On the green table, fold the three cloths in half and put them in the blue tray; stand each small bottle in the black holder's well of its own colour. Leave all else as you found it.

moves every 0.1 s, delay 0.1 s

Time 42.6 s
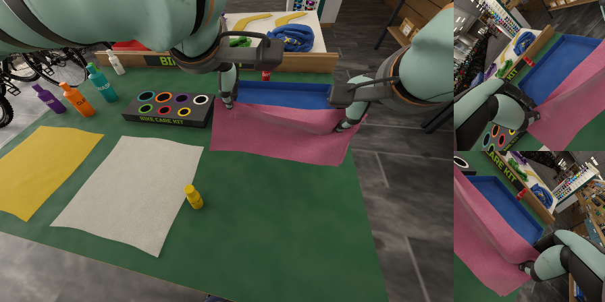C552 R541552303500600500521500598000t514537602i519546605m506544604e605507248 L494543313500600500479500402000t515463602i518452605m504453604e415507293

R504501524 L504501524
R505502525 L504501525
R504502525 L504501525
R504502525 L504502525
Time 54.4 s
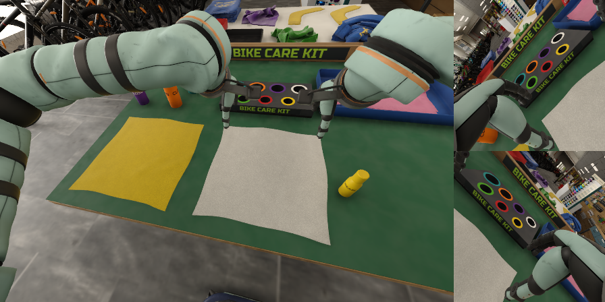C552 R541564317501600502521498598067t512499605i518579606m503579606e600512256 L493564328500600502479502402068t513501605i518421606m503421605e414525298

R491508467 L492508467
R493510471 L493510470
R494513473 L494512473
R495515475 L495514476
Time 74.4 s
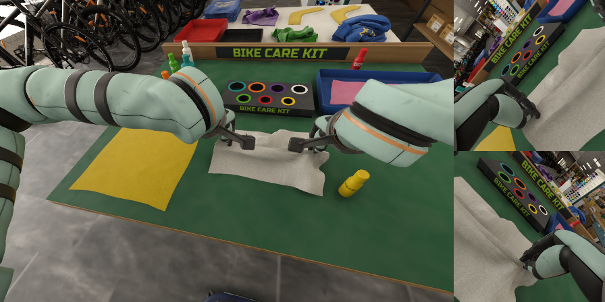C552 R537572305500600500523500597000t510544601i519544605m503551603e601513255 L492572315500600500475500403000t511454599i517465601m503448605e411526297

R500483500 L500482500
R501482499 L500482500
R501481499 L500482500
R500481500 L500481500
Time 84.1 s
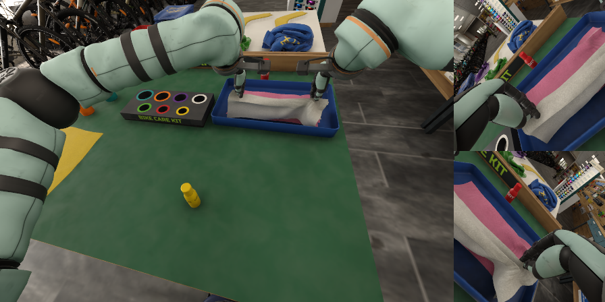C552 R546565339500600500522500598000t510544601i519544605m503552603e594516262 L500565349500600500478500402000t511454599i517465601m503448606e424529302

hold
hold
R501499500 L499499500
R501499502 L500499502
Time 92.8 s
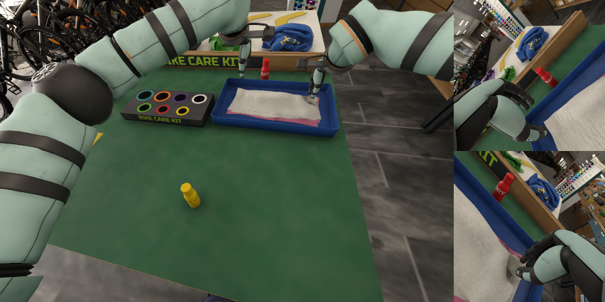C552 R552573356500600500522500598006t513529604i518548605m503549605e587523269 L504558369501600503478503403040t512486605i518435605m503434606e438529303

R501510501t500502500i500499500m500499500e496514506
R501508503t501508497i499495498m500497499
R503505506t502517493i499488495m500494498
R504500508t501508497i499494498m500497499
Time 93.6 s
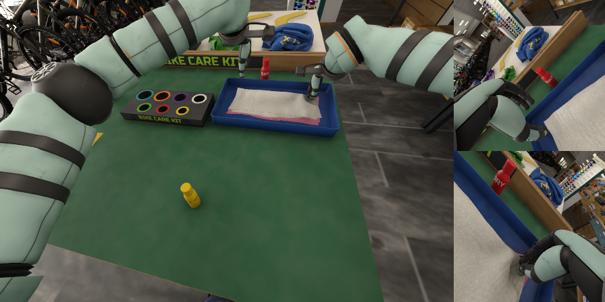C552 R554579361500600500522500598000t513535603i518544605m503545604e584528271 L504558369501600503478503403040t512486605i518435605m503434606e437529303

R503499508i500503500
R503497507i500501500
R502491503i500499500
R500485500
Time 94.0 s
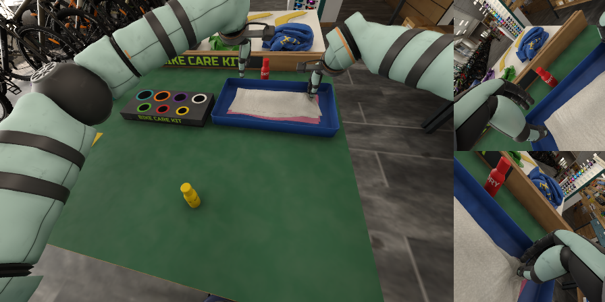C552 R555579365500600500522500598005t512531605i518549605m503548605e581530273 L504558369501600503478503403040t512486605i518435605m503434606e437529303

R499482498
R499482497t500498500i500502500m500503500
R498482495t500497500
R496481493501500499500t500498500m500502500
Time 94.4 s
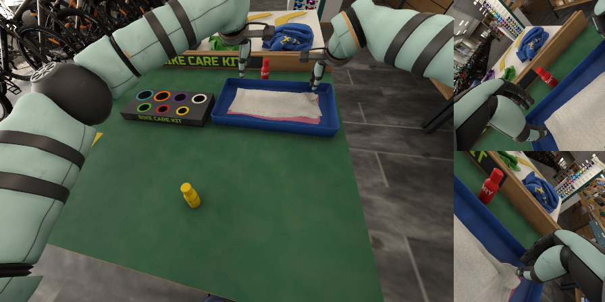C552 R555572365500600500522500598005t512530605i518548605m503548605e580527272 L504558369501600503478503403040t512486605i518435605m503434606e437529303

R495480492t500496500i500505500m500504500
R494480491501500500500t500498500i500502500m500502500
R494480491501500500500t500494500i500506500m500506500
R494481492501500500500t500498500i500501500m500502500
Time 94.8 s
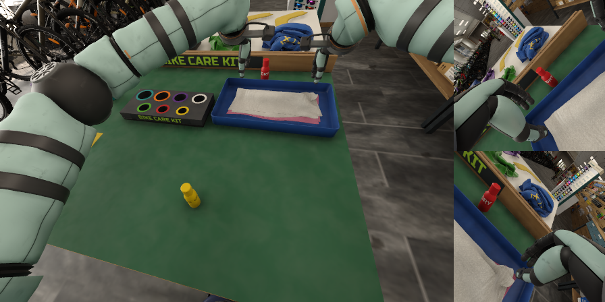C552 R553564362501600502522498598013t512526605i518553605m503552605e581521271 L504558369501600503478503403040t512486605i518435605m503434606e437529303

R495485493501500500500t500494500i500505500m500506500
R497488494i500504500m500504500
R499493496
hold
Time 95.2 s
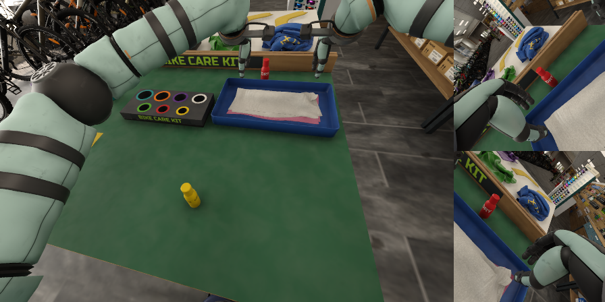C552 R551558360501600503522497597023t512521605i518557605m503558605e582517269 L504558369501600503478503403040t512486605i518435605m503434606e437529303

hold
hold
R499498495i500501500m500501500 L499498495i500499500
R498498490t501499500i500502500 L498498490t501502500i500498500m500498500
R496498482t501497500i500503500m500503500 L496498483t501503500
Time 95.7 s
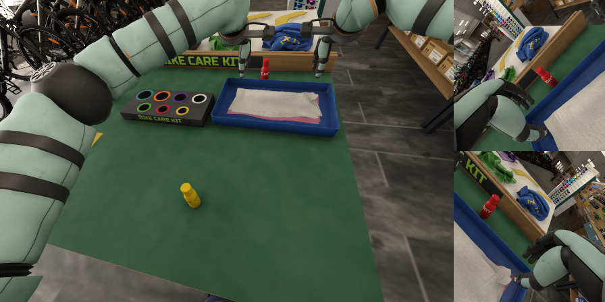C553 R551558359501600503522497597026t512520605i518559605m503559605e583517269 L504558368501600503478503403040t512487605i518435605m503434606e437529303

R495498475t500498500i500501500m500501500 L494498476
R494498469t500495500i500505500m500505500 L493498470499500500500t500504500i500497500m500497500
R493498466499500500500t500498500i500502500m500502500 L493498466t500502500e482494497
R492498464t500493500i500506500m500507500 L492499465t500504500i500495500m500495500
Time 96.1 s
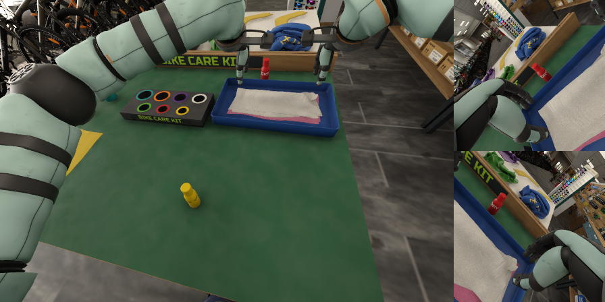C552 R549558349501600504522496597032t513517605i518562605m503562605e589514264 L502558359501600504478504403045t513490605i518432605m503432606e430529303

R493499464t500498500i500501500m500501500 L492498465t500502500i500498500m500498500
R493499464t500494500i500506500m500506500 L492498465498500500500t500505500i500495500m500495500
R493498464498500500500t500499500i500501500m500501500 L492498464t500503500i500498500m500498500
R492498464t500493500i500506500m500506500 L493499464t500506500i500495500m500495500
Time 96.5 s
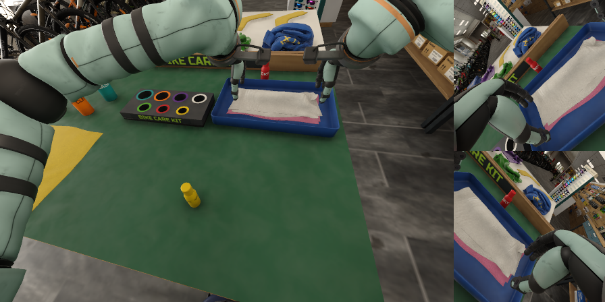C552 R546558334501600503522496597041t512512605i518566606m503567605e596511258 L499558344501600503478503402053t513493605i518428605m503428606e421525301

R492498464t500498500i500502500m500502500 L493499465t500503500i500497500m500497500
R493499464t500493500i500507500m500507500 L492498465498500501500t500505500i500495500m500495500
R493499464498500501500t500497500i500503500m500503500 L492498465
R492498464t500492500i500507500m500507500 L493498465t500505500i500495500m500495500
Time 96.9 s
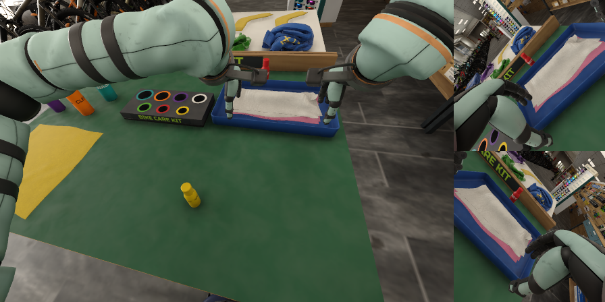C552 R543558319501600502522498597051t512508605i518571606m503572605e600508253 L495558329501600502478502402062t513498605i518423605m503423606e415521298

R492498465t500496500i500503500m500503500 L493498465
R493498468t500492500i500508500m500508500 L493498468t500504500i500496500m500496500
R494498473t500496500i499504500m500504500 L494498473t500503500i500497500m500497500
R496499481t500494500i499506500m500506500 L496499481498500500500
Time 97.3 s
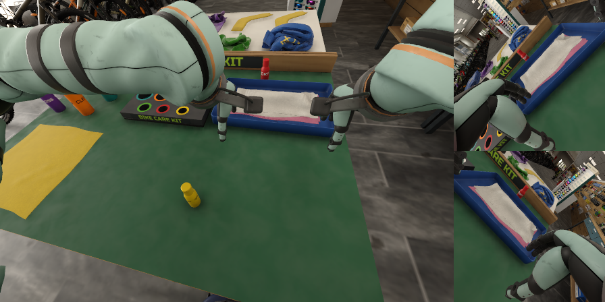C552 R540558304500600501522499598065t512500605i518578606m503578606e603505249 L492558315501600502478502402073t513503605i518418605m503418606e412517296

R498499489 L498498489
R499499494499500500500 L499498495
hold
hold
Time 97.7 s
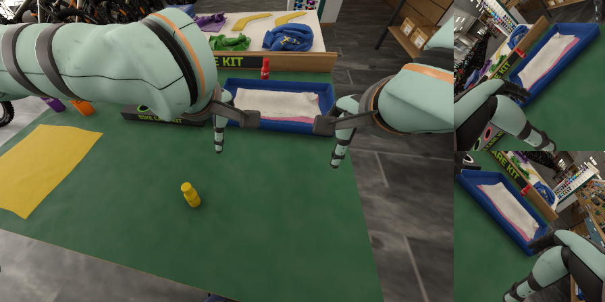C552 R539558299500600500522500598076t512495605i517584606m503584606e603504248 L491558310501600500478500402077t513505605i518416605m503416606e411515295

hold
B500502500
B499506500
B498513500
B498520500
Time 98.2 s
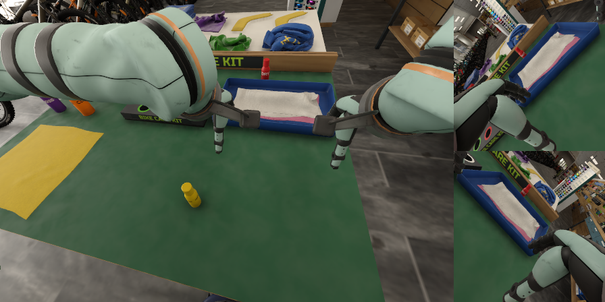C552 R539558299500600500522500598077t512495605i517584606m503584606e602504248 L491558310500600500478500402077t513505605i518416605m503416606e410515295

B497527500
R497498500 L497499499500500500500 B496533500
B495540500
B495545500
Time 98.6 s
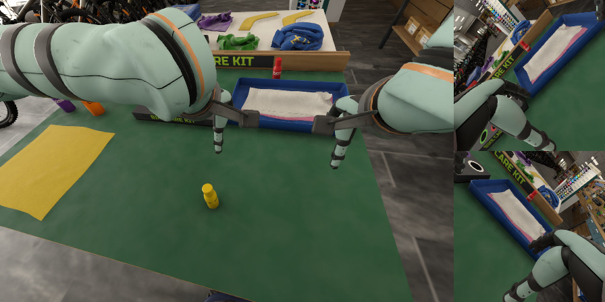C552 R538558299500600500522500598077t512495605i517584606m503584606e602504248 L491558310500600500478500402077t513505605i518416605m503416606e410515295

B494550500
L498499500 B493555500
B493560500
B493563500
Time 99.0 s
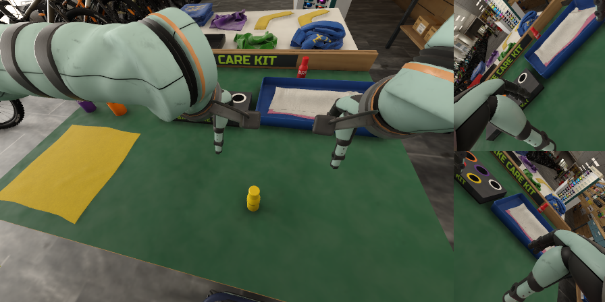C552 R538558299500600500522500598077t512495605i517584606m503584606e602504248 L491558310500600500478500402077t513505605i518416605m503416606e410515295

B492566500
B492568500
B491570500
B491571501
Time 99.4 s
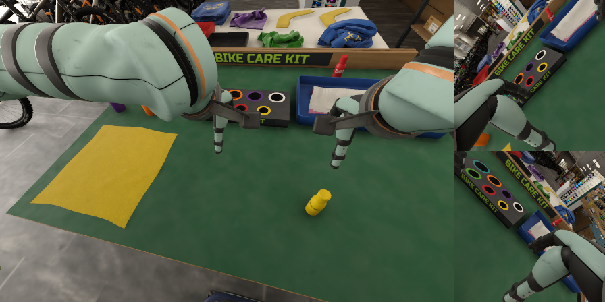C552 R539558299500600500522500598077t512495605i517584606m503584606e603504248 L491558310500600500478500402077t513505605i518416605m503416606e411515295

B491571501
B492571500
B492570500
B492568500
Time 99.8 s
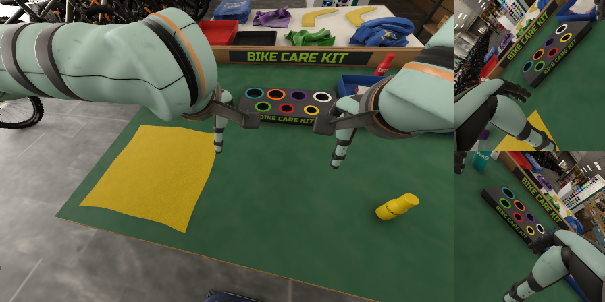C552 R539558299500600500522500598077t512495605i517584606m503584606e603504248 L491558310500600500478500402077t513505605i518416605m503416606e411515295

B492566500
B493563500
B493559500
B493555500
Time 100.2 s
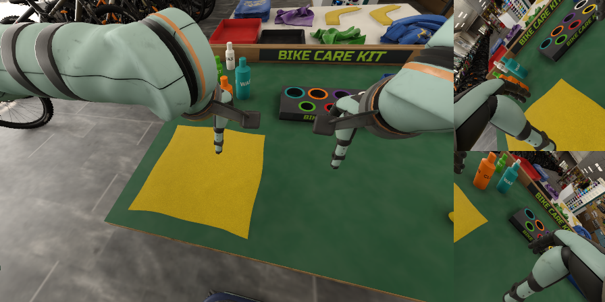C552 R539558299500600500522500598077t512495605i517584606m503584606e603504248 L491558310500600500478500402077t513505605i518416605m503416606e411515295

B494550500
B495544500
B495539500
B496533500
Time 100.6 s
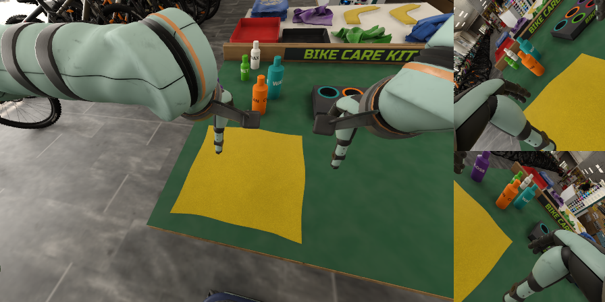C552 R539558299500600500522500598077t512495605i517584606m503584606e604504248 L491558310500600500478500402077t513505605i518416605m503416606e412515295

B497527500
B498520500
B498513500
B499506500
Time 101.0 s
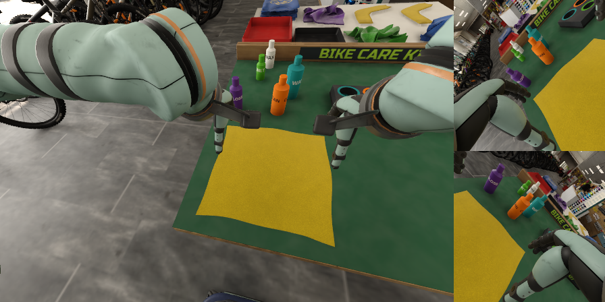C552 R539558299500600500522500598077t512495605i517584606m503584606e604504248 L491558310500600500478500402077t513505605i518416605m503416606e412515295

hold
hold
hold
hold
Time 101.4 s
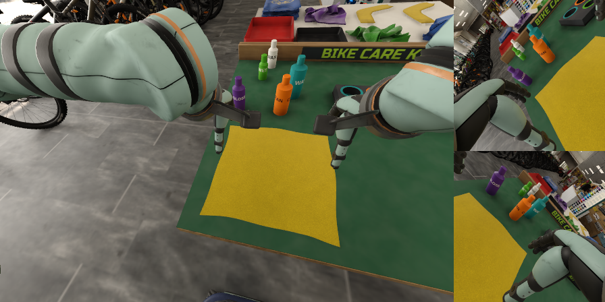C552 R539558299500600500522500598077t512495605i517584606m503584606e603504248 L491558310500600500478500402077t513505605i518416605m503416606e411515295

R499501499 L499501499
R500505498 L500505498
R500512497 L501512498
R501518496 L501518497
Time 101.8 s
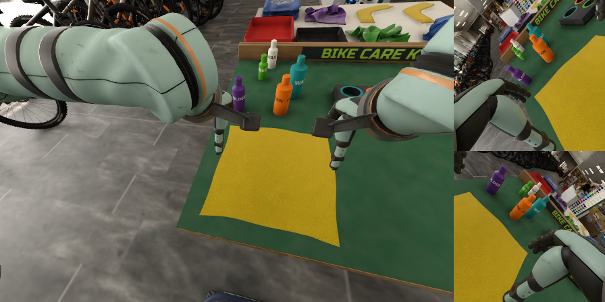C552 R539559299500600500522500598077t512495605i517584606m503584606e603505248 L491559310500600500478500402077t513505605i518416605m503416606e411516295

R501523496 L501523497
R500526496 L501525498
R500525497 L500524498
R500521498 L500521498
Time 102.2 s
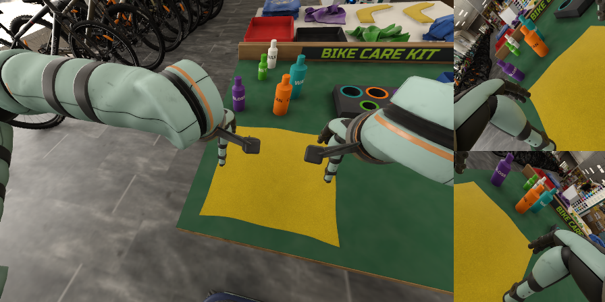C552 R539569297500600500522500598077t512495605i517584606m503584606e604509251 L491569309500600500478500402077t513505605i518416605m503416606e412521297

R500519498 L500518498
R500517499 L500517498
R500512499 L500513499
R499508499 L500508499
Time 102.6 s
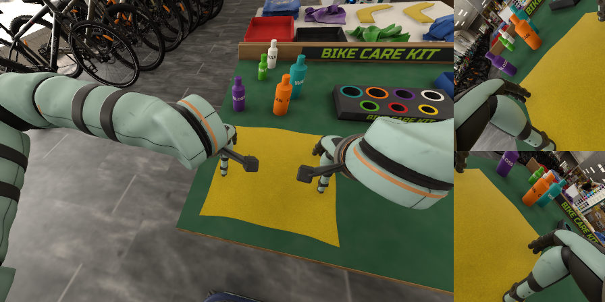C552 R539579297500600500522500598077t512495605i517584606m503584606e603514254 L491579309500600500478500402077t513505605i518416605m503416606e413527298

R499505499 L500504499
R500503499 L500503499
R500501499
R500501499 L500502499m500499500
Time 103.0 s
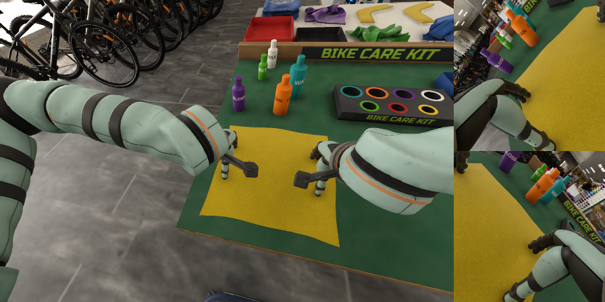C552 R539582297500600500522500598077t512495605i517584606m503584605e603516255 L492582309500600500478500402077t513505605i518416605m503416605e413529299

hold
Rt501503501m501499500 Lm501499500
Rt501507501i500497500m500497500 Lt500501500
Rt501512502i500495501m500496500
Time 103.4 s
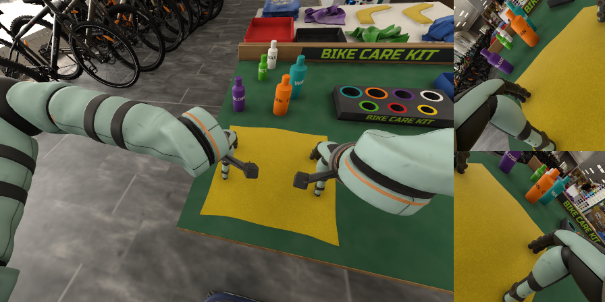C552 R539582297500600501522499598076t512495605i517584606m503584605e603516255 L492582309500600501478501402077t512505605i518416605m503416605e413529300

Rt501515502i500492502m500494501 Lt500498500i500503500m501503501
Rt501528500i500484502m500489500 Lt500497500i500505500m500506501
Rt502538496i500476501m501486500 Lt500496500i500505500
Rt502535494i500478500 Lt500496500i500505500
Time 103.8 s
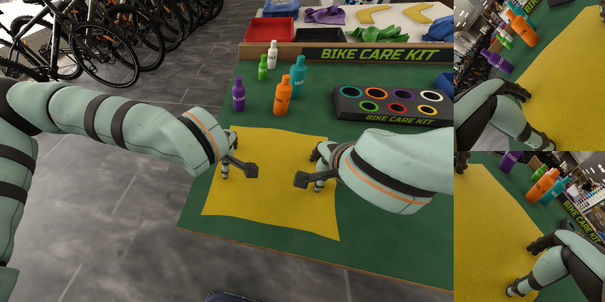C552 R539582297500600500522500598056t513507606i517575608m503577605e603516255 L492582309500600501478501402074t512504605i518420605m503417605e413529300

Rt502529492i500482497m500491499 Lt500496500i500505500
Rt503523487i500473491m500481496 Lt500495500i500505500
Rt502514491 L499501498t500495500i500505500m501506500
Rt501513492i499476490m500482496 Lt500494500i500505500
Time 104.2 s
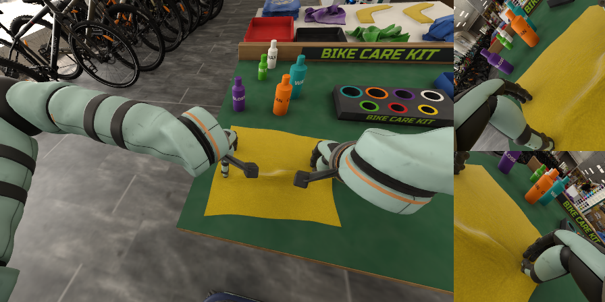C552 R539582297500600501522499598000t515545596i517552604m504559603e603516255 L492582309500600501478501402068t512501604i518425605m503418605e413529299

Rt501508496i499485494m500489498 Lt500494500i500505500m500501500
Rt501510495i500485494m500492499 Lt500494500i500506500
Rt502511495i501484494m500495500 Lt500494500
Rt502513493i500483493m500495499 Lt500494500i500506500
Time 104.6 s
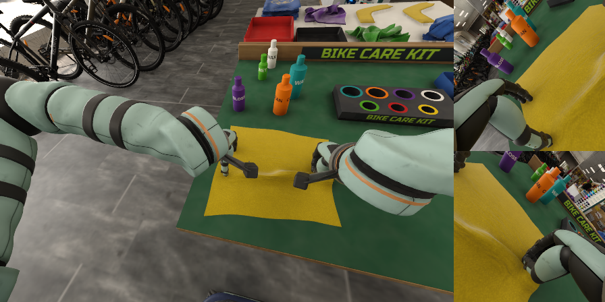C552 R539582297500600500522500598000t514545597i517549603m504545601e603516255 L492582309500600501478501402063t512497604i518427605m503418605e413529299

Rt502514492i499482492m500495499 Lt500493500
Rt502514492i500481492m500495499 Li500506500
Rt502515491i498481491 Lt500494500
Rt503516491i497481491m501496499 Lt500494500
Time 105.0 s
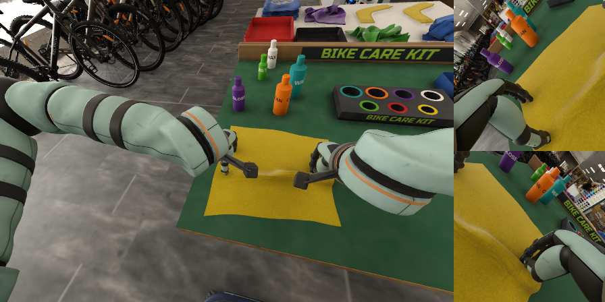C552 R539582297500600500522500598000t513546598i518547603m503541601e603516255 L492582309500600500478500402058t512494604i518428605m503418605e413529299

Rt504517490m501496499
Rm501495498 Lt501494500
Ri498481490m500494497 Li500505500
Rt504517489 Li500501500
